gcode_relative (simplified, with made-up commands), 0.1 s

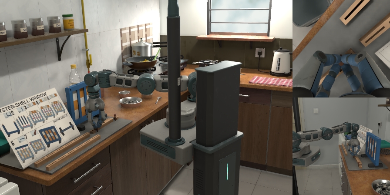R 485 216 875, 0 -1 -100, 94 34 0, 6, tips 0 -12 157, 12 0 157, 0 13 157, -13 0 157. Base. Camera -974 1100 1548, 72 -62 -30, -66 -75 -4

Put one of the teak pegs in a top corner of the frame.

G91 G1 X0.0 Y0.0 Z0.0 A0.0 B0.0 C0.0 S0.0
